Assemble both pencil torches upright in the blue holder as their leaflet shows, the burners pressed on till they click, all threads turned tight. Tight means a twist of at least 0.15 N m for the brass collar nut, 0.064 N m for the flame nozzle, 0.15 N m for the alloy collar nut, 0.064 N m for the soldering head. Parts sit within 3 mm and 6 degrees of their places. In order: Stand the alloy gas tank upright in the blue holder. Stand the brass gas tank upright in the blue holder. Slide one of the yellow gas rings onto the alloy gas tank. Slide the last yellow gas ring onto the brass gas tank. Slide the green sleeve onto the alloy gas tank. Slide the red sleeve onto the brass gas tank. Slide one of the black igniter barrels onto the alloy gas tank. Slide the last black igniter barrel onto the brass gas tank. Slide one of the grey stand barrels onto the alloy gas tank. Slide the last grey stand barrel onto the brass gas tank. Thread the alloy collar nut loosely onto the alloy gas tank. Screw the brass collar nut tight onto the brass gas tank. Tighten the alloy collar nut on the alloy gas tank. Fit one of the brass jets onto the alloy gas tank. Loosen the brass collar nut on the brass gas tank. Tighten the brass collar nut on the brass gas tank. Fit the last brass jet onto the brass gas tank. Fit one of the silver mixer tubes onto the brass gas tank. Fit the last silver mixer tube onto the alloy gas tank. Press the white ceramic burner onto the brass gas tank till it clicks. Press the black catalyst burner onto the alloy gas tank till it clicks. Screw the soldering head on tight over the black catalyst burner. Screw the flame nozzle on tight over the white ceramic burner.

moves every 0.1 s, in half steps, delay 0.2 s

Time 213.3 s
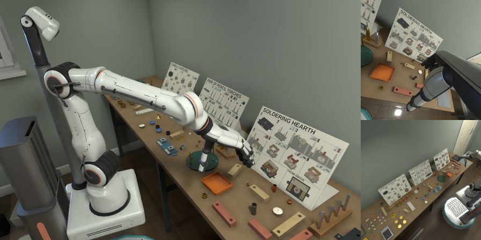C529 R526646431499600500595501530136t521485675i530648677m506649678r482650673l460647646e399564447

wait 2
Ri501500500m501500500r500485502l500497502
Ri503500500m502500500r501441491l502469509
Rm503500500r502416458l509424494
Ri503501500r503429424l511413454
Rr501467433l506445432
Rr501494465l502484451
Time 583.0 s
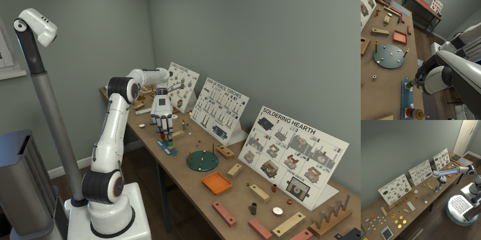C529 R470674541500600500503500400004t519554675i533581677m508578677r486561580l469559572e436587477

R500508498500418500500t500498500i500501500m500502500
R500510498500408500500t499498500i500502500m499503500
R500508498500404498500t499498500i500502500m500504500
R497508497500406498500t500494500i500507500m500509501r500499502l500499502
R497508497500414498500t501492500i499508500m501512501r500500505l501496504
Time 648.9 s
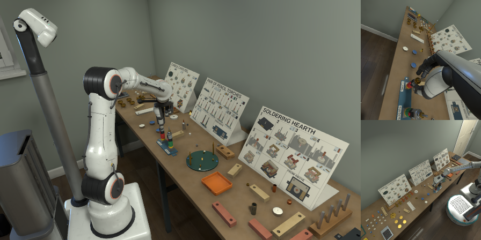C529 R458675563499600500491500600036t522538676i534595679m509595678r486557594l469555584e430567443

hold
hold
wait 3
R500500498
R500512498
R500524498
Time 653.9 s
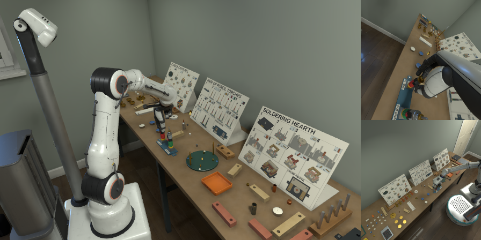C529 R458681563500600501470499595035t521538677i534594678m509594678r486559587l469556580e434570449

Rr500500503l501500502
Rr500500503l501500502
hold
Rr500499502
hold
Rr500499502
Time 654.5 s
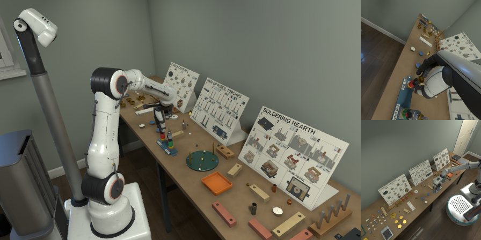C529 R458681563500600501470499595036t521537677i534595678m509595678r486558593l470555585e434570449

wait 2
R500484498
R500472498
R499468496
R499474496
R500484498
hold
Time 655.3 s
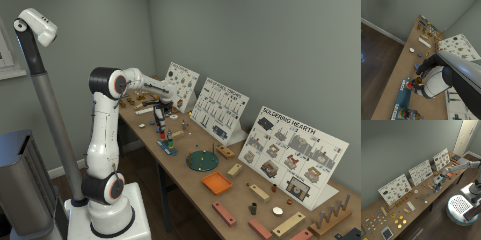C529 R458676563500600501470499595036t521537677i534595678m509595678r486557594l470555585e433569447

hold
R500500498498510500500
R500498498498518500500
R500498498500514500500
hold
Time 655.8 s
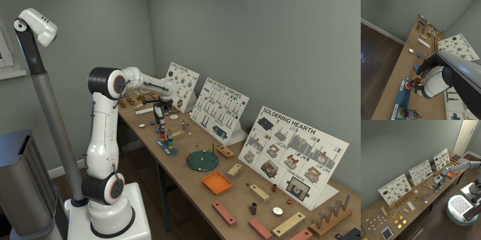C529 R458675563500600500473500596036t521537677i534595678m509595678r486557594l470555585e433569446

hold
hold
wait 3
R500498498500492500500
R500498498500482500500
R501498498500482500500
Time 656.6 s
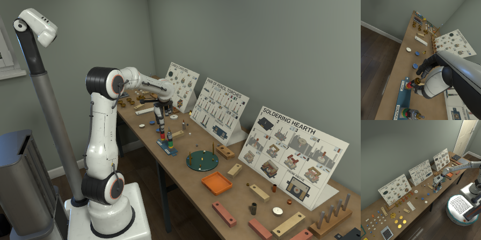C529 R458675563500600500478500598036t521537677i534595678m509595678r486557594l470555585e432569446

R501500498500486500500
R500512498500492500500
R498526499
R500536498
R500536498
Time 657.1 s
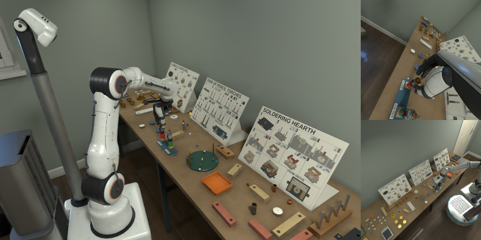C529 R458676563500600500466500594036t521537677i534595678m509595678r486557594l470555585e434570448

R500532498
R499524496
R499512496
R500502498
hold
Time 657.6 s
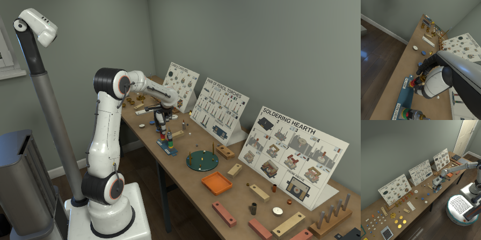C529 R458685563500600499466501594036t521537677i534595678m509595678r486557594l470555585e436571452

hold
Rt500505500i500496500m500497500
Rt500507500i500493500m500495500
Rm500495500
Rt500506500i500493500m500495500
Rt500506500i500493500m500495500
Rt500506499i500493499m500495500
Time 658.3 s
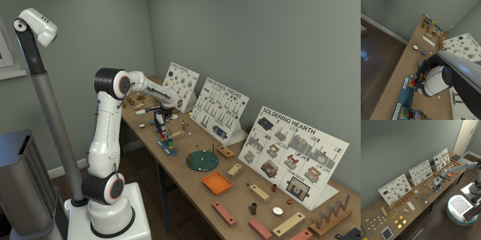C529 R458686563500600500466500594024t521544677i534589679m509590678r486557594l470555585e436571452

Rt500501499i499498499m500495500
Rm500495500
Rt501506498i499496499m500499499r500500499l500501499
Rt501509498r500500496l500501497
Rt501508499l501500496
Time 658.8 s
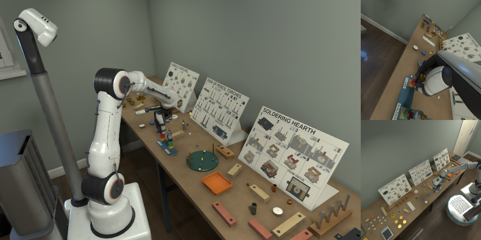C529 R458686563500600500466500594018t521545677i534585678m509584679r486557594l470555585e436571452

Rr500500496l501501496
Rt501506499i499495499m500498499r500501496l501501497
Rl500501497
hold
R500498498500502500500
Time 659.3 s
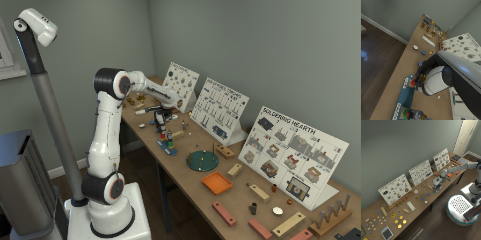C529 R458686563500600500466500594017t521547677i534585679m509586678r486557589l470557580e436571452

R500498498500506500500
R500498498502508500500r499501499
R500498498502508500500
Rr500501498l500500499
hold
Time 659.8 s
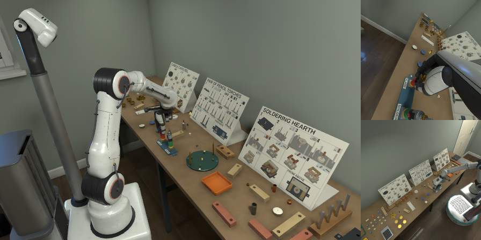C529 R458686563500600500470500595017t521547677i534584679m509586678r486558587l470557578e435571451

hold
Rt500503499i499498499m500499500
Rt499500500i500499500m500499500r500500501l500500501
Rt500499500i500501500m500501500
Rt500499500i500502500m500502500
Rt501498500i500503500m500503500
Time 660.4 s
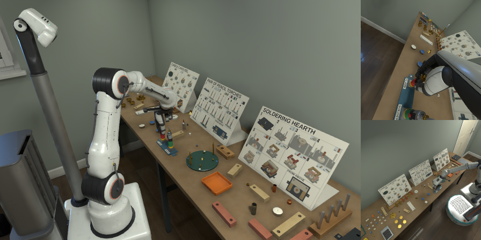C529 R458686563500600500471500596018t520546677i534585679m509586678r486559586l469557578e435571451

Rt501497500i500503500m500503500
Rt501493500i500509500m500508500r500499502l501500502
Rt500493499i499509499r500498504
Ri499506499m500505500r500498505l500500502
Rt500498500l500500502
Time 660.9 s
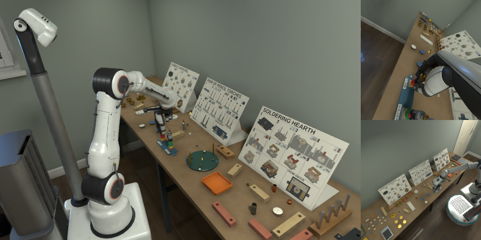C529 R458686563500600500471500596027t521542677i534589679m509590678r486559587l469557579e435571451

Rr500500503l500500502
Rr500500503l500500502
Rl501500502
hold
Rl501499501
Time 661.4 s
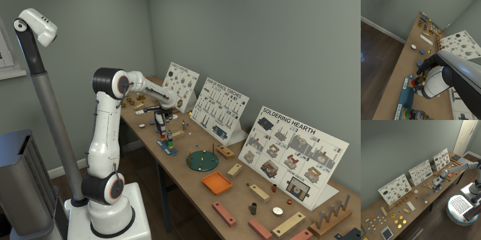C529 R458686563500600500471500596037t521537677i533595678m509595678r486557594l470557583e435571451

Rl500499501
Rl500499501
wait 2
R500484498
R500470498
R499460496
R499460496
R500462498
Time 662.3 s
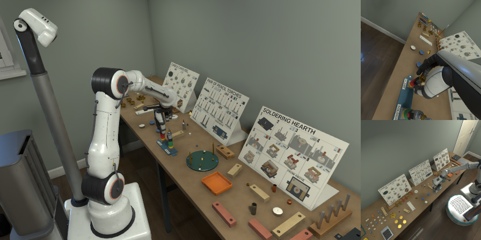C529 R458683563500600500471500596037t521537677i533595678m509595678r486557594l470555584e434570449

R500472498
R500484498
hold
hold
R500498498500512500500
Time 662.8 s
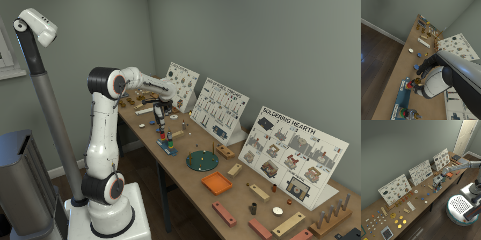C529 R458675563500600500471500596037t521537677i533595678m509595678r486557594l470555584e433569446

R500498498500522500500
R500496498500516500500
hold
hold
hold
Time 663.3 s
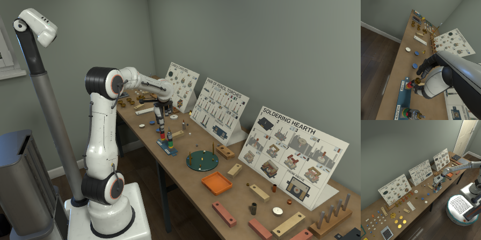C529 R458675563500600500482500598037t521537677i533595678m509595678r486557594l470555584e432568445

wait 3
R500500498500484500500t500506500i500495500m500495500
R500500498500466500500
R500500500500446500500i500495500m500495500
R500500498500430500500t501505499r499501499l500500499
R500500500498418500500t500501500r500501500l501500500
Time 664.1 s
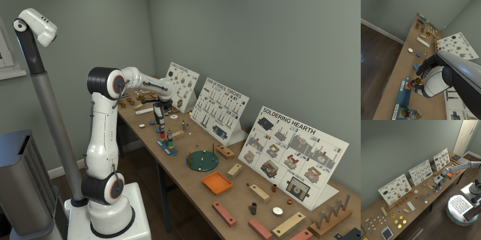C529 R458675563500600500465500594028t521542677i533591678m509591678r486557594l470555584e435570449

R500500500498414500500
R498500500499412502500
R498500499497410503500t500499500
R500502498496416501500
R500502498496424501500
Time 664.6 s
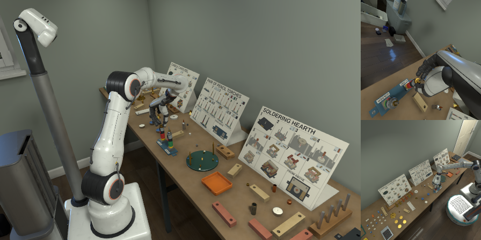C529 R458675564501600502408500540025t521544677i533590678m509590678r486557594l470555584e445583468

R498502499496442501500
R498502499496462499500
R498500499496482499500
hold
hold
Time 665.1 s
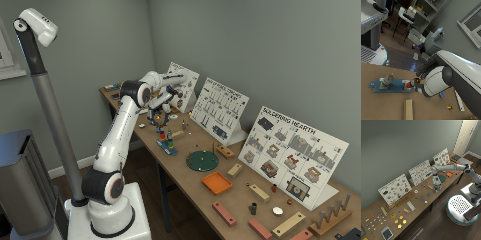C529 R457675564500600501401500486025t521543677i533590678m509590678r486557594l470555584e448594480

hold
hold
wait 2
Rt500506500i500495500m500495500
hold
Rt500506500i500495500m500495500
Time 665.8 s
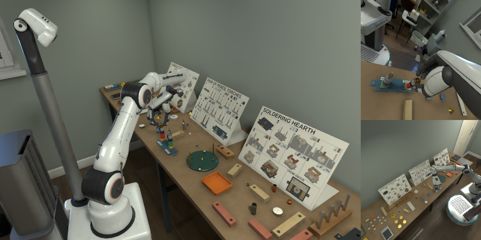C529 R457675564500600500401500486025t521543677i533590678m509590678r486557594l470555584e448595480

Rt500501500i500499500m500495500
Rm500495500
Rt500503499i500498499m500499499
Rt501509498i500496499m500499499r499500499l500500499
Rt501511497r499500496l500500496
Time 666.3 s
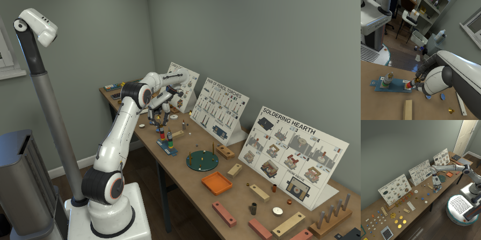C529 R457675564500600500401500486017t521546678i534586678m509583679r486557594l470555584e448595480

R499498496500506500500t501509498m500498499
R499498496500522500500i499495499m499497499r500500496l501501496
R500498498500544500500t500508498m499496498r500500496l501501496
R501498498502566500500t501509497r500501496
R501498496502582501500t502510497i499495498r500501496l500501497
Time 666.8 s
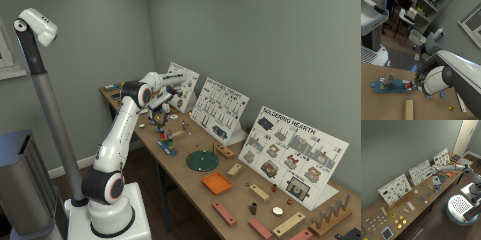C529 R457675564500600499400500497014t521549677i534585678m509583678r486557589l470556580e447591477

R501498494504590501500r500501496l500501497
R501498496504594499500t503508498r500501496l500501497
R501498496504592499500t503506499i499496499m500498500r500501496l500501497
R501498494506586499500r500502498l500501499
R501498494506576499500
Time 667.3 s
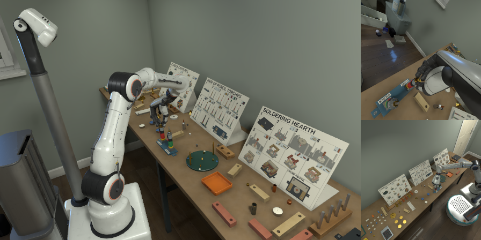C529 R458675564500600498429501570013t520550676i534584678m508582677r486558583l469558575e440574457

R501498496503568497500r499501501l501499502
R501498496501558498500
R499498496501548498500
R499500496501544498500
R499500496501540498500i499496499r500500501
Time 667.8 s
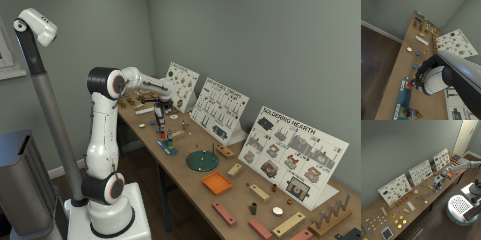C529 R459675563499600499487501599012t521550677i534584678m508582678r485560583l470558575e431568444

R500500498501536498500
R500500498501534498500
R500500498500534498500
R500500498500534498500
R500500498500534498500t502505499i499495499m500498499
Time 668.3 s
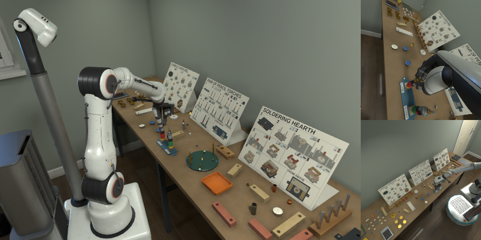C529 R459675563499600500523500597011t521551677i534583678m508582678r486560584l469558576e427566440

R499502496500534498500
R499502496500538498500
R500502498500542498500
R501502498500544498500
R501502498498552499500
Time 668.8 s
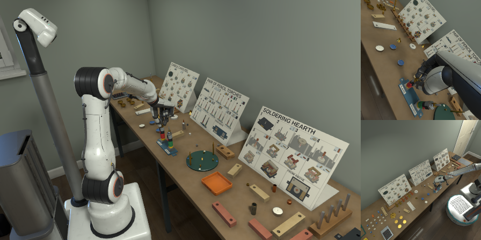C529 R459675563499600500555500584008t521552676i534582678m508581677r486560584l469558576e425566441

R500504498498566500500t500506498i500498499
R500504498498578499500
R499504496498586499500t501508498i499497499m500497499r500500498l500501499
R499504496498592499500
R500504498498594499500r500501497l500501498
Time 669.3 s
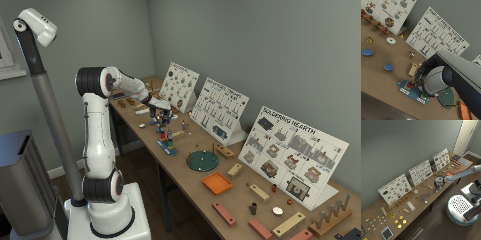C529 R459675563499600501593500537007t520553676i534581678m508581677r486560584l469558576e422570452

R498504499496592501500
R498504499496592501500
R498504499496592501500t502507498m500496498r500501498l500501499
R498504499497592503500
R498504499499588502500
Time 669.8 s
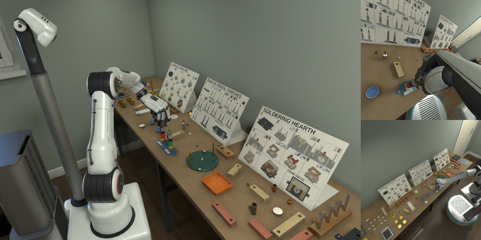C529 R458674562501600501588500452007t521553676i533581678m508581678r486560581l469559573e423584476

R500504498499584502500
R498506499499578502500
R500506498499560504500
R500504498499540504500
R499504496500520502500
